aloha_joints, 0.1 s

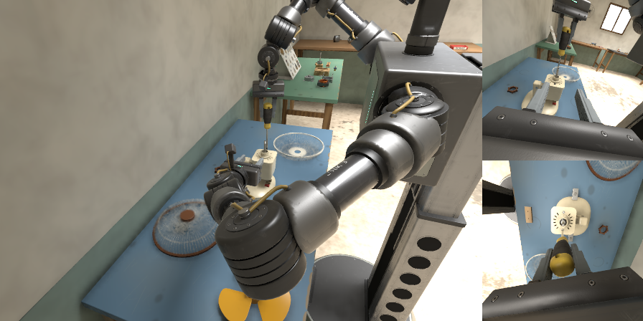R joints 131 9 -125 114 -49 27 -96, 458 -95 331, 0 0 -100, 95 31 0, 33. L joints 76 60 -107 116 -1 31 -119, 440 140 271, 0 -98 -18, -100 0 0, 50. Torso joints 750. Base. Camera 206 800 728, 32 -78 -55, -93 -36 -3
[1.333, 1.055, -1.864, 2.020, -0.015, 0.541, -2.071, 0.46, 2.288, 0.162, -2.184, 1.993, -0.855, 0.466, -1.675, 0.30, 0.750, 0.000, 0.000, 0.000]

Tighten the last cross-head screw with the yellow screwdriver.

[1.334, 1.056, -1.864, 2.020, -0.015, 0.541, -2.070, 0.46, 2.302, 0.149, -2.212, 1.996, -0.823, 0.470, -2.056, 0.18, 0.749, 0.000, 0.000, 0.000]
